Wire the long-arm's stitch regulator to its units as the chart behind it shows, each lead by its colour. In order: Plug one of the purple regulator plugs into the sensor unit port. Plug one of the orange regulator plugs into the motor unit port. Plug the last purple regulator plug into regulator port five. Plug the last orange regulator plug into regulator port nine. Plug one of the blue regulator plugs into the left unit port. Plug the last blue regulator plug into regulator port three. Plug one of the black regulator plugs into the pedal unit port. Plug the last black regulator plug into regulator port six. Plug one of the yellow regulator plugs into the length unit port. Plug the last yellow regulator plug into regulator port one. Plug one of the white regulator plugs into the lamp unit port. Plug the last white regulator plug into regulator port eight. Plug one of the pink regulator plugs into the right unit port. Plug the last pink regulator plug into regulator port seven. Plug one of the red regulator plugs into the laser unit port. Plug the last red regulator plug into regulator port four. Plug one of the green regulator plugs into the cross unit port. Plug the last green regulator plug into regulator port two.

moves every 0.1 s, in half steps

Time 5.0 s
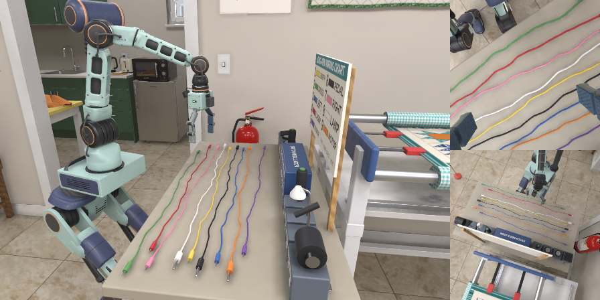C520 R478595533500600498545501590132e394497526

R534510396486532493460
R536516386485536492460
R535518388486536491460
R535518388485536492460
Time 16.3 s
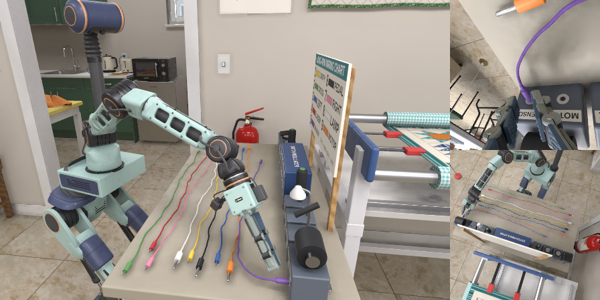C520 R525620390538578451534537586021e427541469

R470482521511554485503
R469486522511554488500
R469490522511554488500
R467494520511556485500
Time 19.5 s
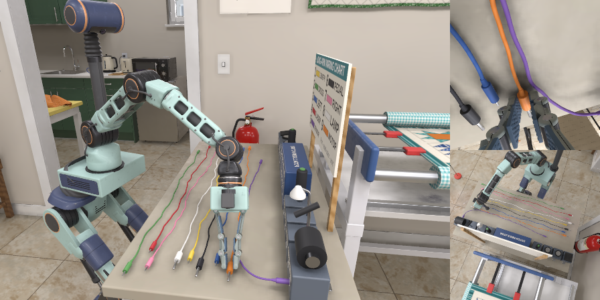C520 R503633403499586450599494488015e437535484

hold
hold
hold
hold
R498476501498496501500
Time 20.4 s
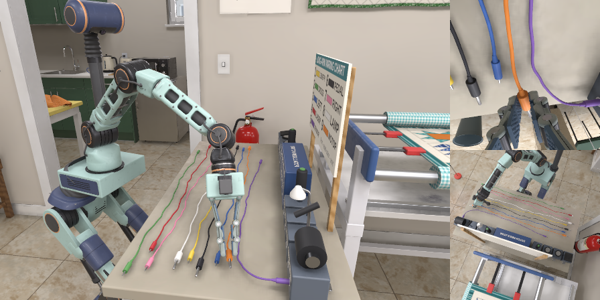C520 R502623404508585448599499512015e431528485

R506476510494450511500
R511484506494450511500
R514490507495450510500
R515492505495450510500
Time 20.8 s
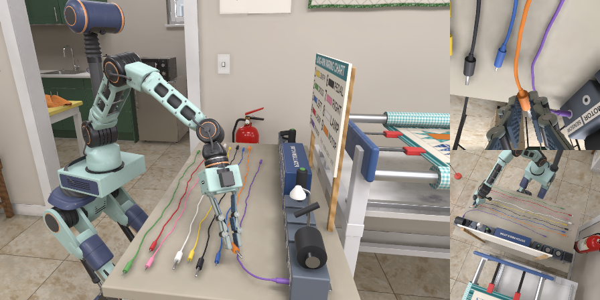C520 R504620406519584449590506544015e424523484

R517494504494448511500
R518496500492448509500
R520498499494450508500
R521500497495448510500
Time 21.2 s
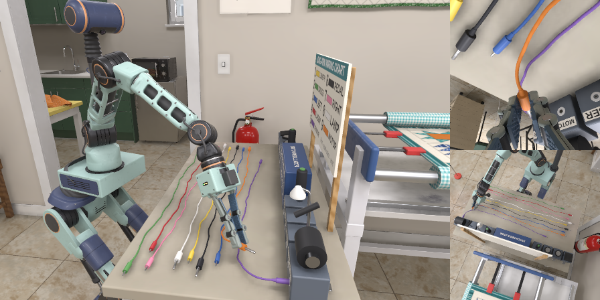C520 R509619406534583456562516577015e417522479

R524502497494448511500e468524448
R524508495494448511500
R526512490492450509500
R526520490494454508500
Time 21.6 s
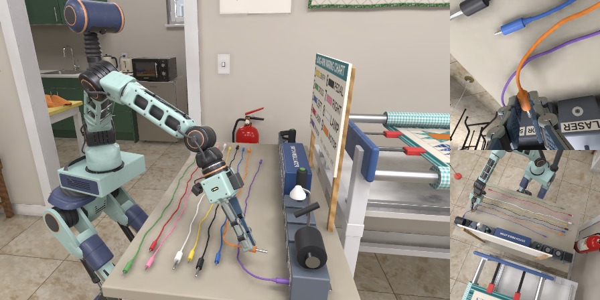C520 R514621405542584466527524593015e412529468

R526528493495460507500
R519536497498478504500
R511536498
R506522500
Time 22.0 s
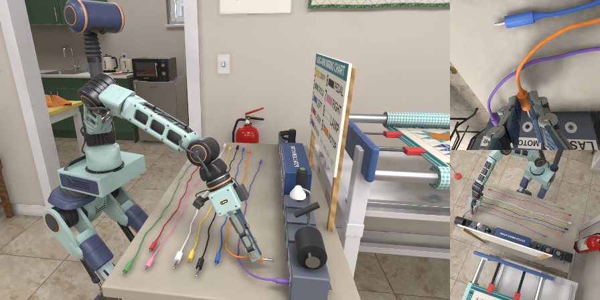C520 R518628404544585471513525596015e413537462

hold
hold
hold
R511496491
R520492483
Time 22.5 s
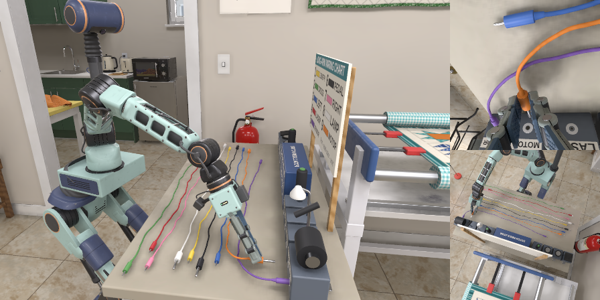C520 R518628404544585471514526596015e414539462

R525494483
R524496487499500498500
R519498491
R516500497
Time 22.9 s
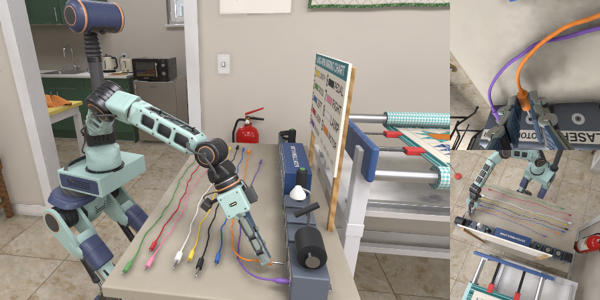C520 R523627401544585471514525596015e418543461

R516498497
R516498497
R519500497
R527500498
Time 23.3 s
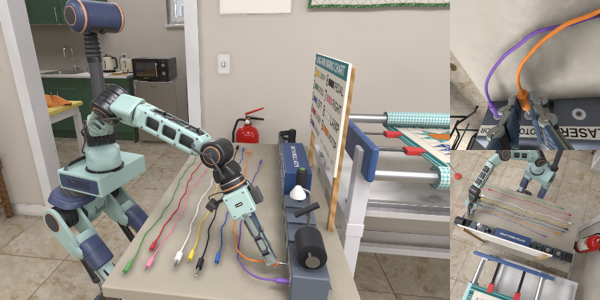C520 R527627400544585471514526596015e421546461

R530498498499498498500
R534496500499498496500
R534496500
R538494501
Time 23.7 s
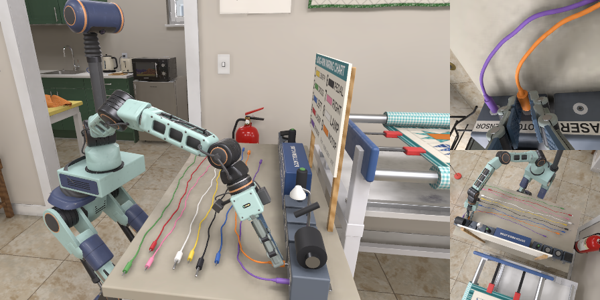C520 R530627399544585471513526596015e425550462

R533494501
hold
hold
R508496503
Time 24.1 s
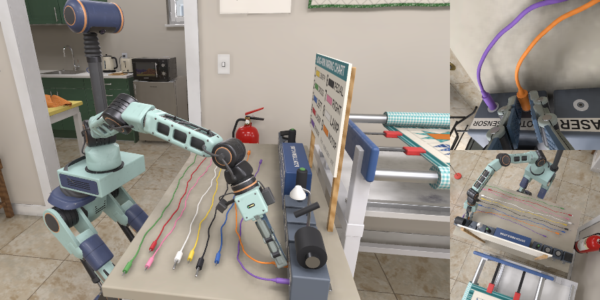C520 R533627399543585471513526596015e427552462

R498498504499500496500
R495498504
hold
hold
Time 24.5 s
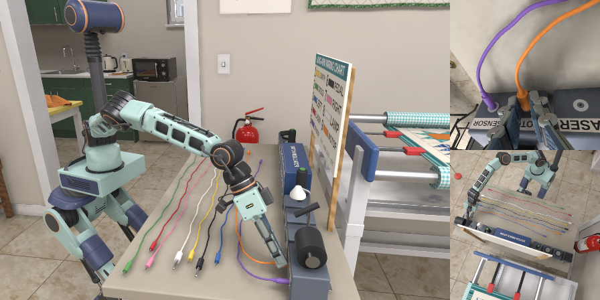C520 R532627399545584470514526595015e426550462

R500498500500500500500
hold
hold
hold
R497498500500500500510
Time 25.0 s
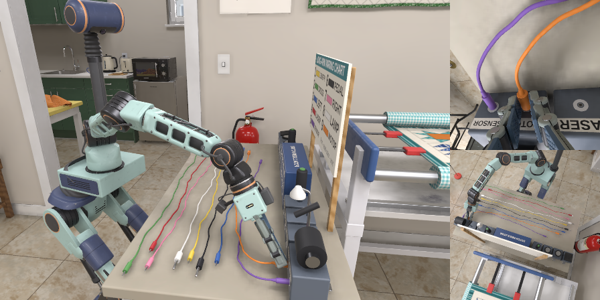C520 R532627399544584470514526595015e426550462

hold
hold
R501502502
hold
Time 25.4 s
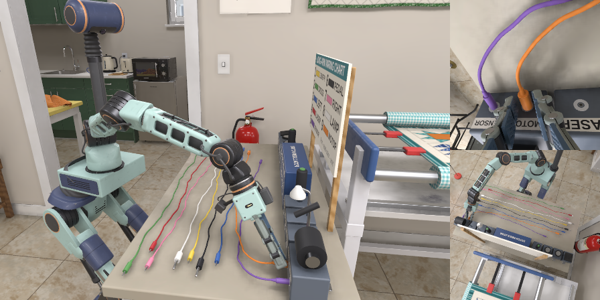C520 R532627399544584470514526595025e426550462

hold
hold
R492478518501494502500
R484458543503490500500
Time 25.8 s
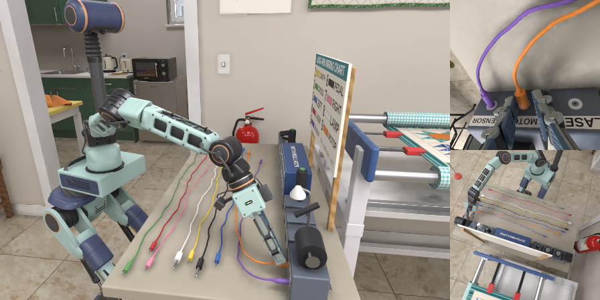C520 R531624402545585472511526596025e425548462

R483454578504482502500
R490468607505474503500
R496478623505468503500
R501486626507468505496
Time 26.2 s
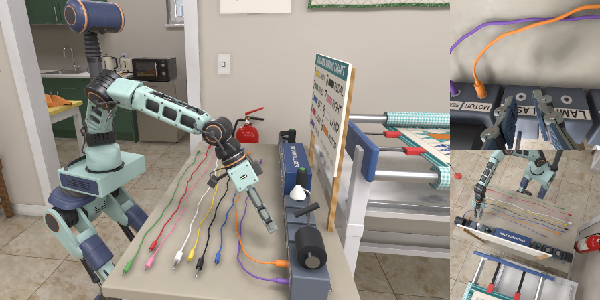C520 R529617425548586483492523597025e416535465

R509494630507468505500e485480507
R514500629507468505500
R511502628507468505500
R509502630507466505500
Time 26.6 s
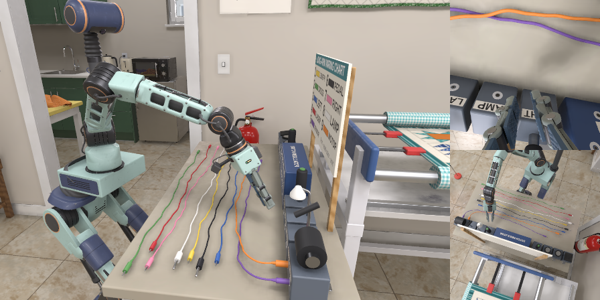C520 R531616452548588498469519593021e414531468

R510500627507466502500
R511500628507468502500
R511500628507468505500e518506506
R511502628507468505500e525512505
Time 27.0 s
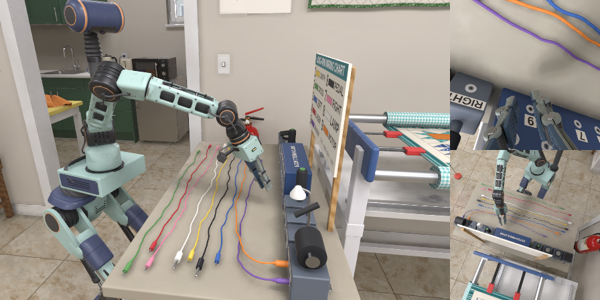C520 R533616477545589511449515585021e417530470

R508502623507470505500e528514508
R509502630507468502500
R511500628507468502500
R511500628505468503500
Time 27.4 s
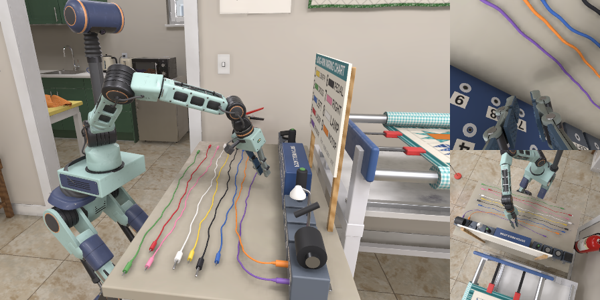C520 R535616508537589527429509569021e424533473

R511502628507468505500
R511502626507468505500
R510500624507468502500
R510500627507468502500e556534531
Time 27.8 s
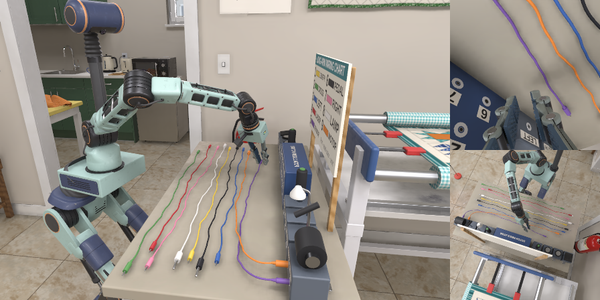C520 R537617535527588538414504551021e435537479

R510502627505468503500e560538538
R511504626505470503500e562540547
R509506614505472503500
R508508601506474500500
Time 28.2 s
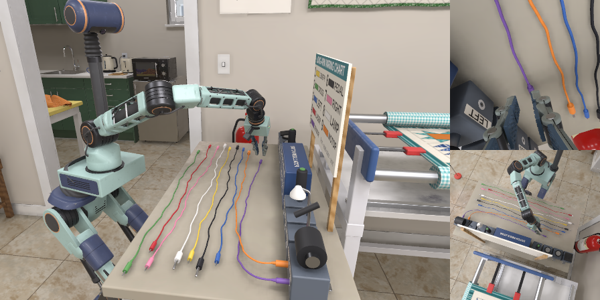C520 R539618561515587546405500530021e448546489

R506512577504482499500
R504512550503490500500
R503508521
hold
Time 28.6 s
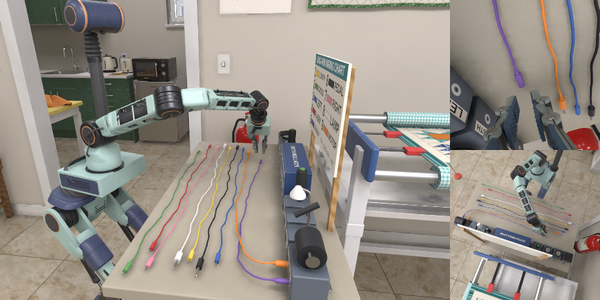C520 R540620571511587548403500523021e454550496

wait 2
R500500500
hold
R501506502
R504516505500498500500
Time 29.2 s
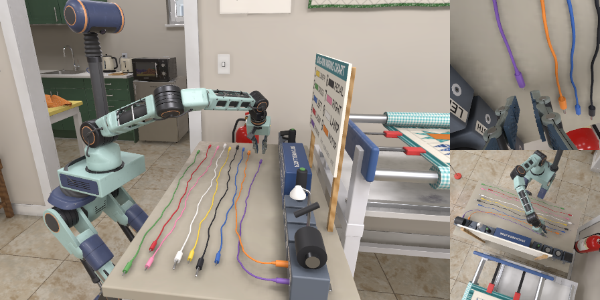C520 R540620571512587549403500524021e454550496

R505532506
R504546505
R503546503
R501534502
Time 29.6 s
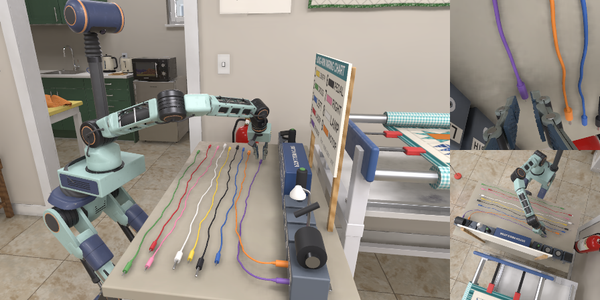C520 R541629571511587549403500523021e456554497

R500522500
R502516499
R502510499
hold
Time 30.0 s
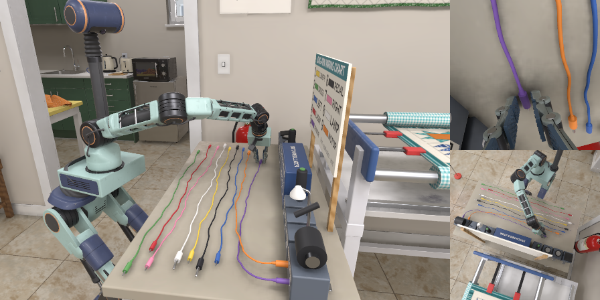C520 R541632572511587549403500523021e457556496

hold
R500500500500500500479
hold
hold
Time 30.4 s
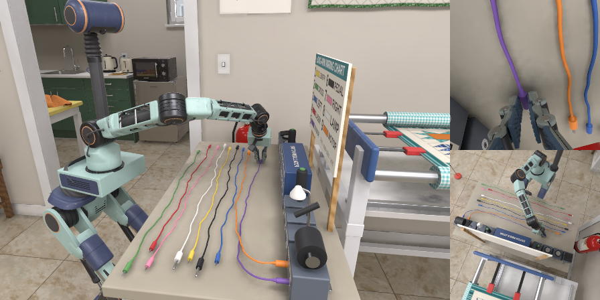C520 R541633572511587549403500523012e457556496

hold
hold
hold
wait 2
R499472498500502500500
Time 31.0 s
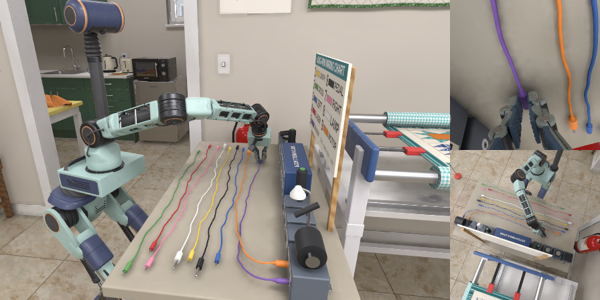C520 R541633572511587549403500523011e457556496

R494444490500508500500
R483432456500522500500e456442464
R473440423500538500500e432428443
R467450401500546500500
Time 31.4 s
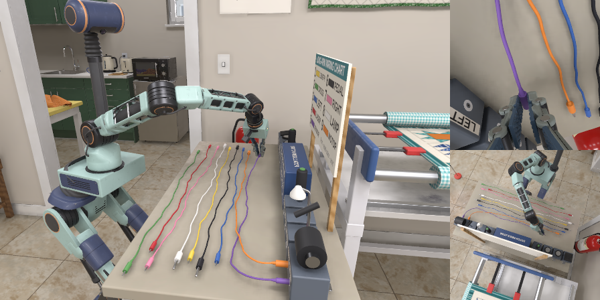C520 R538620562520587546408501539011e447544489

R462462395501546502500
R462472390501546502500
R464476388500548503500
R465478390498548501500
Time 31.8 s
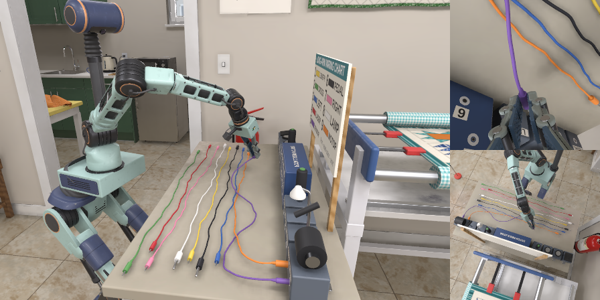C520 R530613538535586536428500569011e427527481

R465478390498548501500
R467480388500550503500e427448510
R468480384498552501500e432452516
R473480386500552500500e444456527
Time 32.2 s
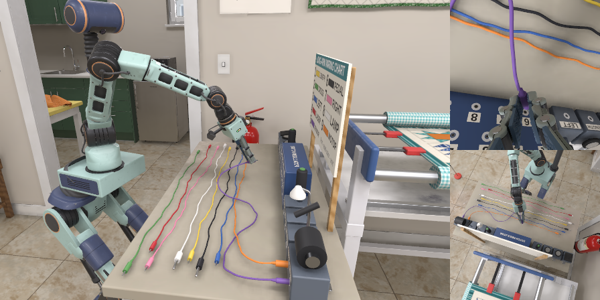C520 R522608514546587521459500591011e410515483

R478480386500552500500e456462535
R490486384498552501500e476472534
R506492388498550501500
R537506420498544501500
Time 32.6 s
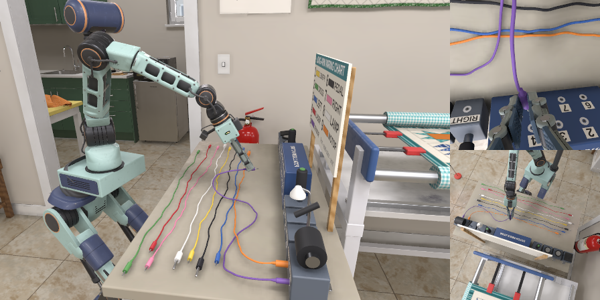C520 R520605489550587502496499600011e405510489

R560520456499534498500
R562524483497520500500
R544518493
R524512500
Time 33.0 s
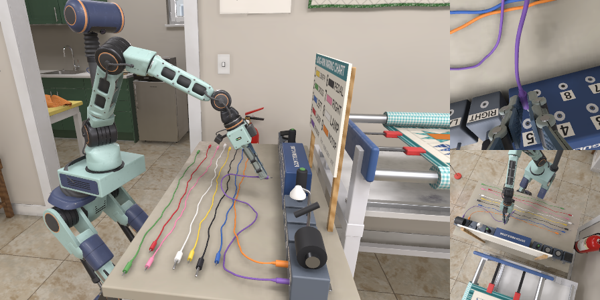C520 R532609483548587493513500599011e417514491

hold
R501500502
hold
R502500499
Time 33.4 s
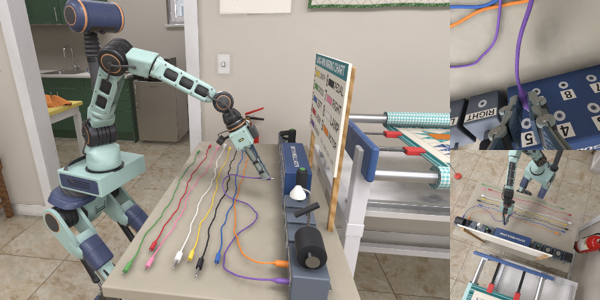C520 R533610483549587493513500599011e417514491

R509498492
R519496486
R524496485
R524498487
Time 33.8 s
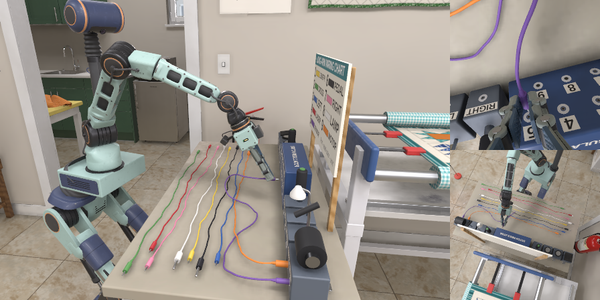C520 R537609480549587494513500599011e420517489

R522498492
R517500496
R514500498
R514498498500500497500
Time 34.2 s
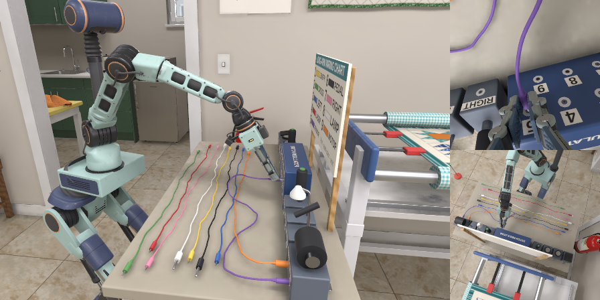C520 R540609479549587493513500599011e423519489

R517498498
R523496499500500497500
R527496498499500496500
R529494496
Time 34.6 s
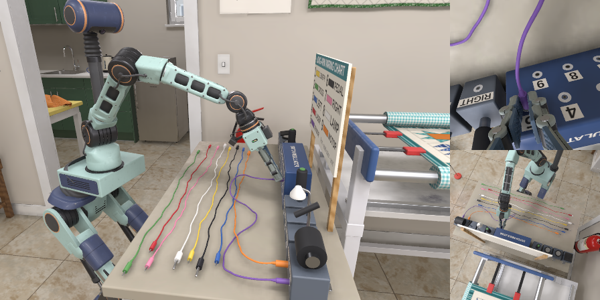C520 R543609479548587493513500599011e426521488

R523494499
hold
hold
R508496501
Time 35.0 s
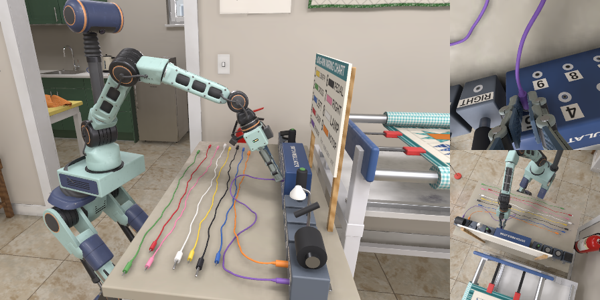C520 R543609479548587493513500599011e426522488

R498498501499500496500
R496498501
hold
hold
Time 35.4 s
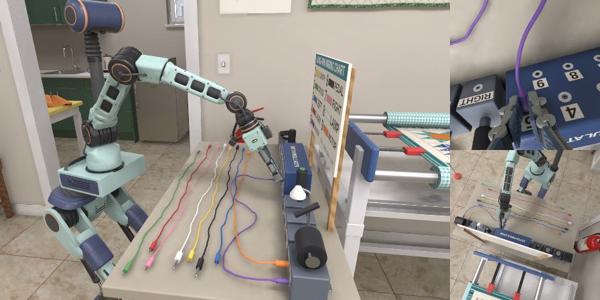C520 R543609479549587493514501599011e425520489

R498498501501498502510
hold
R497500500500500500500
hold
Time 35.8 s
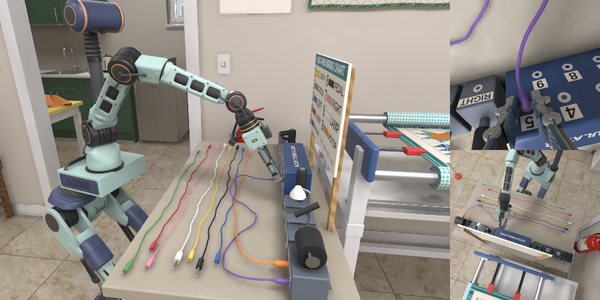C520 R543609479549587493513500599021e425521488

hold
hold
R489478515500494500500
R479460537502486499500
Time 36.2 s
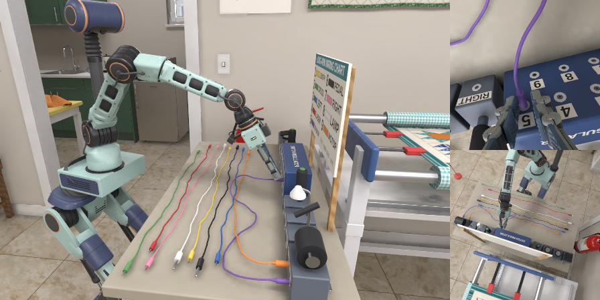C520 R541606481550587495510500600021e424519489

R473464576502472499500e464480495
R475486609502458499500
R480500626503452497500
R484508631503450497503
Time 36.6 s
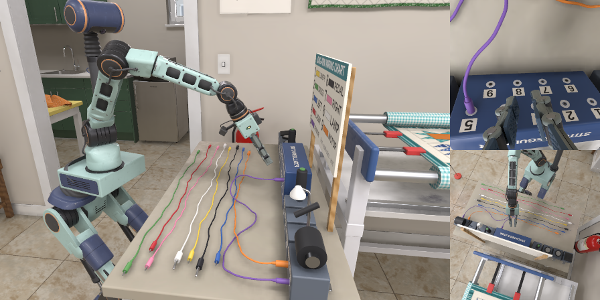C520 R536603505550586511480499598021e418516488

R488516632503450497500
R489518631503450497500
R489518631503450497500e531536478
R490520625504450499500
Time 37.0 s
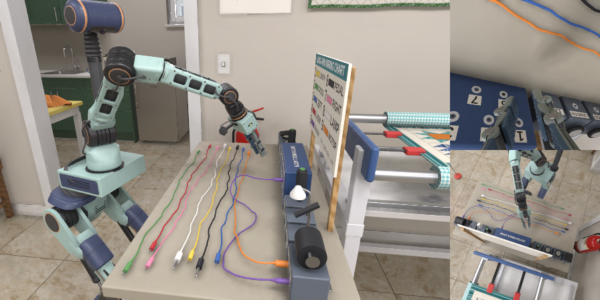C520 R533607533544584530445499584024e422521485

R490520625504452499500
R489520631503450497500
R491520630503452497500
R492522628503452497500
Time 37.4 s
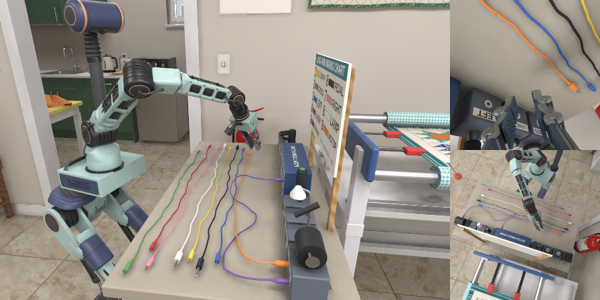C520 R531611561531583546419498558024e434530485

R491520627503452497500
R490520623503452497500
R490524617503454497500
R493524604503460497500e559562544
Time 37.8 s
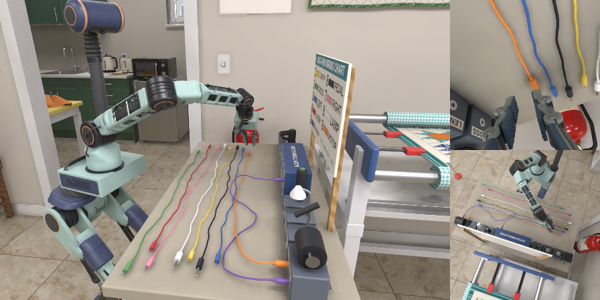C520 R529616587514582556404499526024e449543494

R495522576503472497500
R497520548503484497500
R497510521502492499500
R500504506
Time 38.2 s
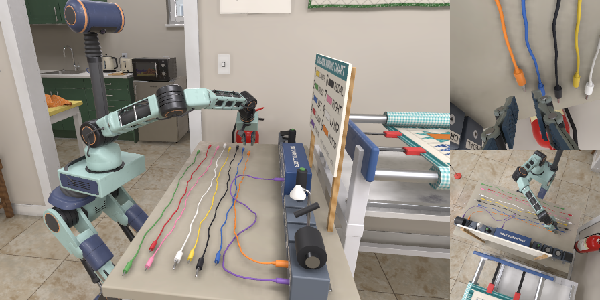C520 R528619596508581558401500515024e455550500

hold
hold
R503510503
R504524505
R504542505
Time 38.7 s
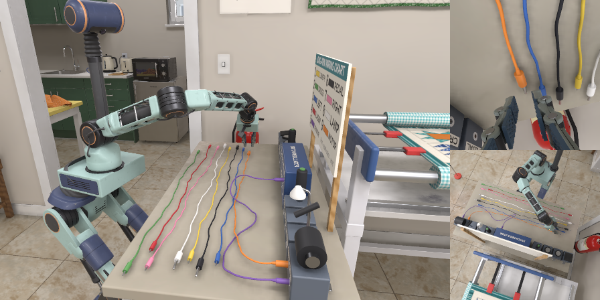C520 R529622597509581558401500515024e456552500

R503550503
R501542502500502497500
R500528500
R500516497
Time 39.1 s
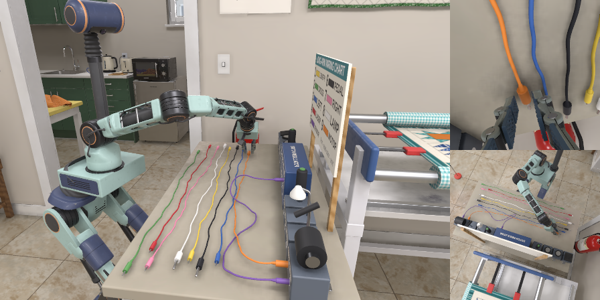C520 R529630597510581558401501516024e458555500

R500514500
R500506500
hold
R500498500500500500476
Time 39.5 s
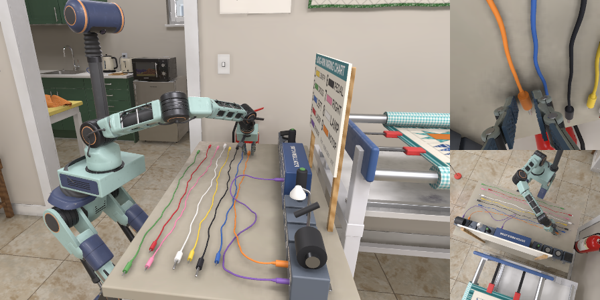C520 R529632597510581558401501516024e458556500

R500500500
hold
hold
hold
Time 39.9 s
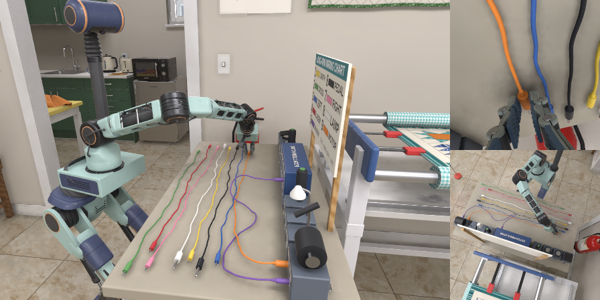C520 R529632597510581558401501516015e458556500

hold
hold
hold
R497472497500502500500
R497442487500508500500
